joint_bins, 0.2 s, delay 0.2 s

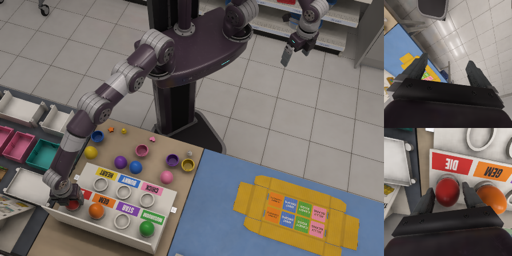R joints 67 93 -15 52 -1 48 -37, 276 -709 93, 1 -4 -100, 49 87 -3, 67. L joints 15 -3 7 123 0 53 -15, 324 256 424, 0 0 -100, 0 100 0, 94. Torso joints 847. Base. Camera 850 -556 1405, -41 28 -87, 52 85 3

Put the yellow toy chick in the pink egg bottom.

129 114 129 145 128 124 127 183 128 128 128 128 128 128 128 255 128 128 128 128
